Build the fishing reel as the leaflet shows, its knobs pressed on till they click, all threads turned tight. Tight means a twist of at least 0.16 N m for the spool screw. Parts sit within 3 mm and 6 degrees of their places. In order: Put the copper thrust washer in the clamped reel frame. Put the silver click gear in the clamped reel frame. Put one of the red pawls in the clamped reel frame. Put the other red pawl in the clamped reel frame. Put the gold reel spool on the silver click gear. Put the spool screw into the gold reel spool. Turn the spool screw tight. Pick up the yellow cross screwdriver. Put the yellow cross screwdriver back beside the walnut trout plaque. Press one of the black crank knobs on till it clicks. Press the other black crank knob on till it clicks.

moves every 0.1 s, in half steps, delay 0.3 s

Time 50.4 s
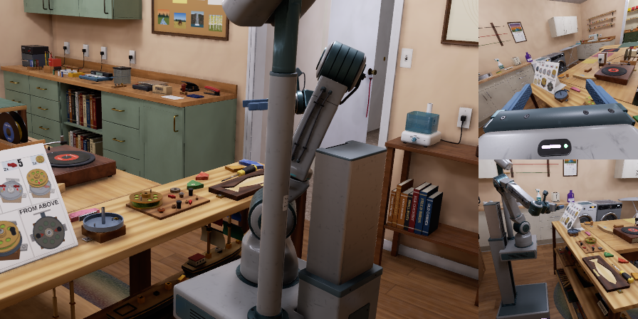C516 R510569629401507486487512598110e562531556

hold
B499500497
B497500490
B493500479
B490500467
B486501457
R502500500 B484501448
B481501441
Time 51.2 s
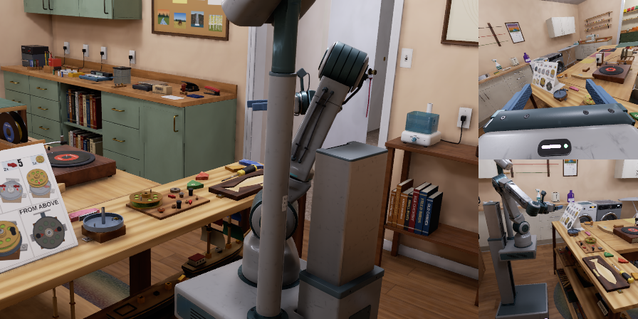C516 R516569628401507491492512599110e565531553

B479501435
B477502428
B475502423
R502500500 B474502420
B474502419
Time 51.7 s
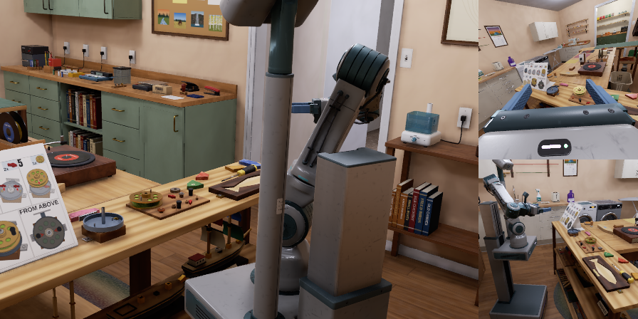C516 R543569623401507514514512598110e574531539

B474502417
B474502418
B474502421
B475502425
B477502430
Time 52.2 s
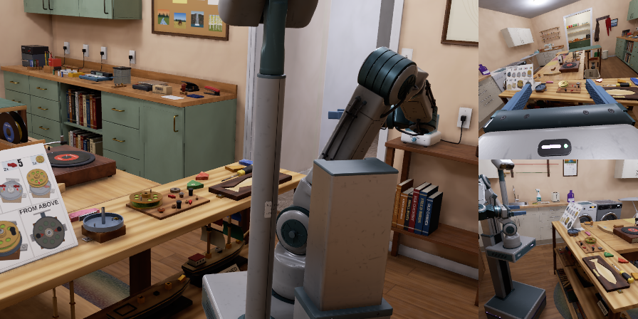C516 R576569606410507542543512590110e580531517

B479502436
B482501443
R498500500 B484501452
R498500502 B487501461
B490501470
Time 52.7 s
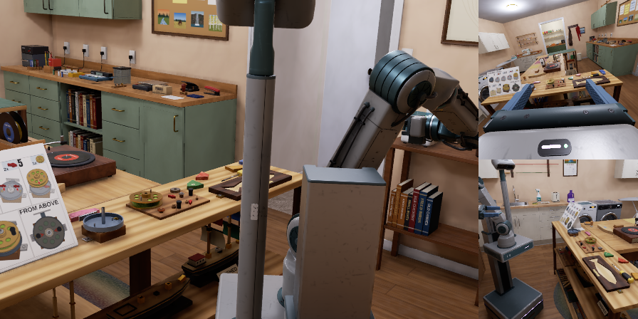C516 R599569585423507564564512576110e580531497

B494501481
B498501491
R498500502 B504501493
B514500486
B526500472
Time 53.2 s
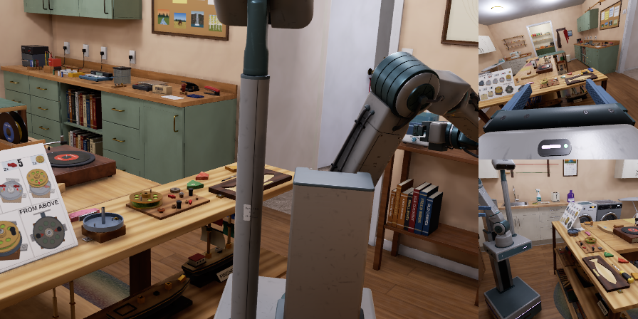C516 R606569575430507571571512569110e579531490

B538499458
B548498448
R502500500 B556497440
B562496434
B565496430
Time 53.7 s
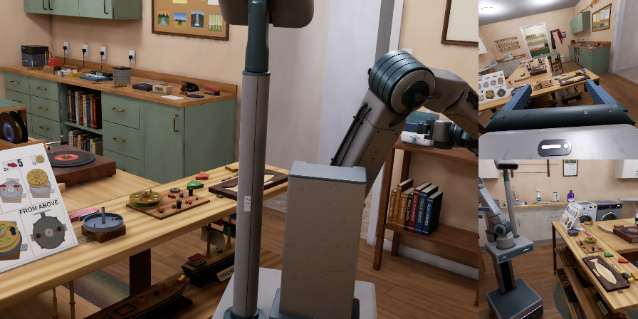C516 R615569584437507577577512562110e581531502

B567495430
R502500500 B567495431
B565495433
B560496440
B553496448
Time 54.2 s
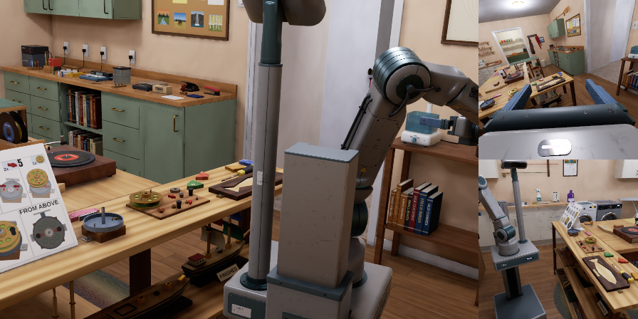C516 R643569599457507590590512542110e590531528

B544497458
B534498468
B522498481
R496500500 B510499492
B503499502
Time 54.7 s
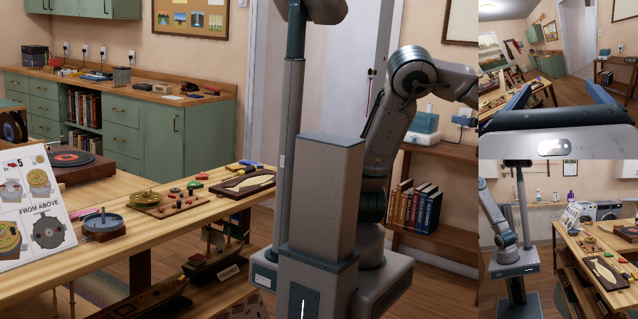C516 R667569606474507596596512525110e601531545

B501499509
B503499516
R502500502 B506499524
B508499532
R500500502 B509499540
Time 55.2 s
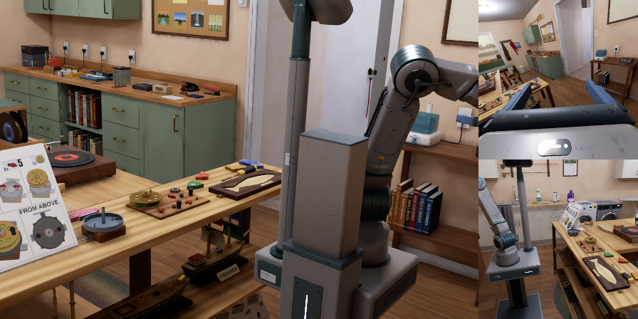C516 R668569609474507596596512525110e603531548

R500500502 B511499547
B513499553
R500500502 B514499560
B515500568
B516500574
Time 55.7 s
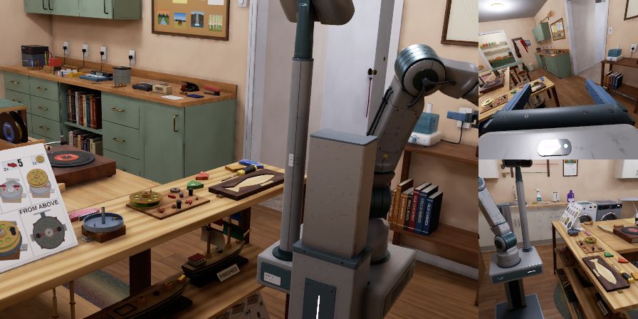C516 R665569625461507592592512538110e608531555

R500500502 B518500579
B519500583
B519501588
B520501592
B521501593
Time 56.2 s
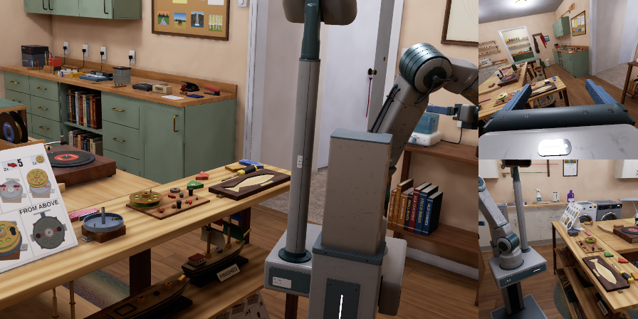C516 R654569650440507579580512559110e616531570

B522501594
B522502597
B521502598
B521502597
B521502594
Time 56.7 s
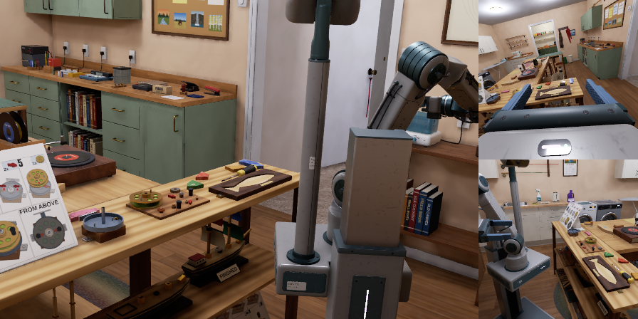C516 R631569677418507557558512581110e620531589

B521502591
B521502589
B520502585
B519502581
B518502576
